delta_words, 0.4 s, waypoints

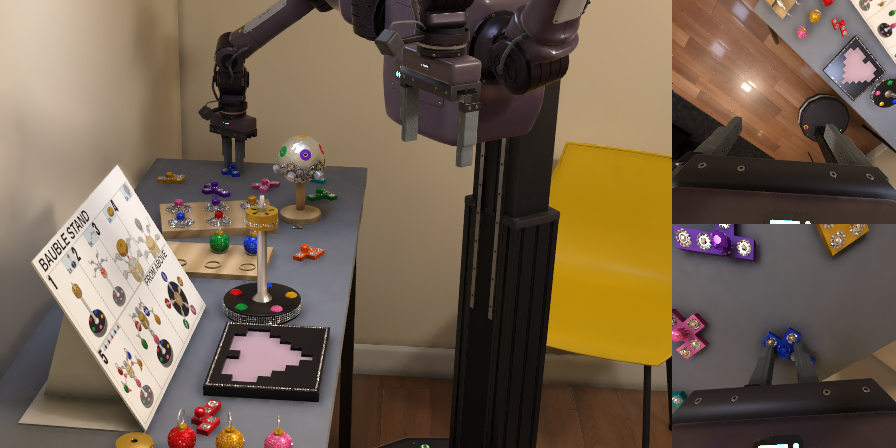R -227 874 2561, 0 100 0, -81 0 59, 26. L 140 443 1393, 0 100 0, -52 0 85, 110. Base. Camera 899, 1 37 93, 100 -2 0

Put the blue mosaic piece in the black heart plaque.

R right 0 tipaway 0 close 26 L right 0 tipaway 0 B500500500
